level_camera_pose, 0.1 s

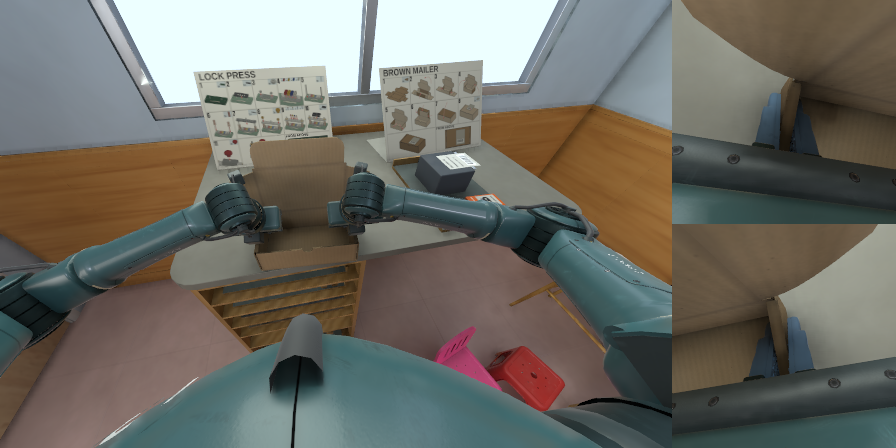R 32 404 400, -6 84 55, 99 -1 13, 10. L -177 406 378, -7 83 55, 99 0 13, 9. Base. Head -7 46. Camera 435, 0 72 70, 100 0 0
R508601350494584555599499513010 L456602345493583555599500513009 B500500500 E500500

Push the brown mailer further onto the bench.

R508601350494584554599499513007 L456601344493584554599500513006
